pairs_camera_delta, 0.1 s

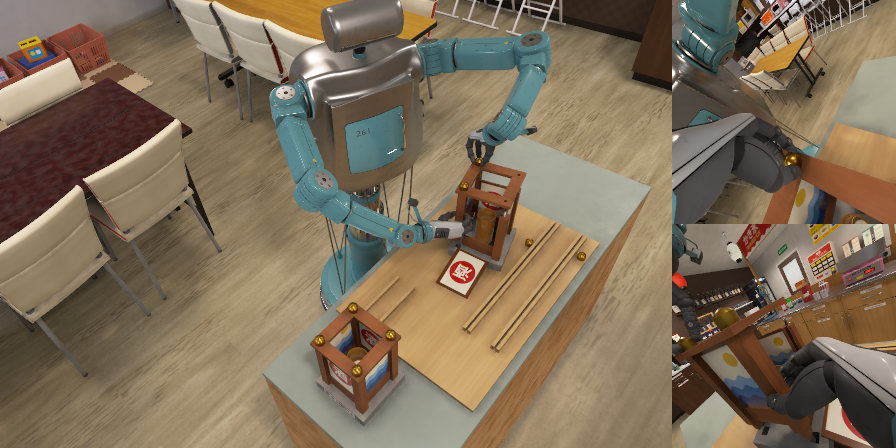R 371 -23 1519, 50 -38 78, 86 31 -40, 18, tips 15 29 124, 21 62 125, 4 63 125. L 422 -187 1499, 8 71 70, 42 62 -67, 14, tips 19 -34 124, 29 -63 126, 6 -62 125. Base. Camera 2101, -10 -68 -73

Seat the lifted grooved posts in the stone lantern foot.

R: position x=-1 y=+3 z=-2 rotation rx=+0.0 ry=-0.3 rz=-0.4 grip=-15 thumb thumb_x=+2 thumb_y=+21 thumb_z=-7 index index_x=-1 index_y=-14 index_z=-5 middle middle_x=+0 middle_y=-7 middle_z=-3 | L: position x=-2 y=+2 z=-3 rotation rx=-0.5 ry=-0.2 rz=-0.5 grip=-14 thumb thumb_x=+3 thumb_y=-34 thumb_z=-17 index index_x=-6 index_y=+17 index_z=-6 middle middle_x=-1 middle_y=+17 middle_z=-9 | base forward=+0 left=+0 turn_left=+0.0
